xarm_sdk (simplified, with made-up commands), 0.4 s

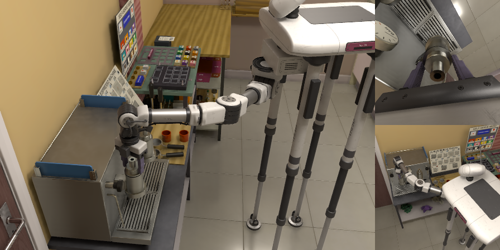R 834 316 305, 0 0 -100, -77 64 0, 63. Base. Camera 782 1364 1211, -12 -81 -57, -99 15 0
arm.set_servo_cartesian([834.4, 316.3, 304.6, -179.9, 0.2, -130.1])
arm.set_gripper_position(485)
base.move(0.0, 0.0, 0.0)

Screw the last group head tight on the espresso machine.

arm.set_servo_cartesian([834.6, 316.4, 304.4, -179.5, -0.3, -73.9])
base.move(-0.1, 0.0, 0.0)
